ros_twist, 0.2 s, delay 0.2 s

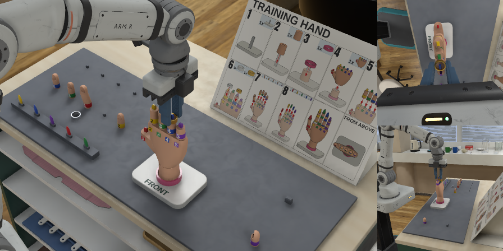R 509 48 1098, 0 0 -100, 97 23 0, 23. Camera -10 -684 1906, 44 58 -68, 79 -61 0

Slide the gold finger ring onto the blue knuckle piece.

twist: {linear: {x: 0.001, y: 0.000, z: -0.067}, angular: {x: 0.00, y: 0.00, z: 0.00}}
gripper: {position: 0.000}
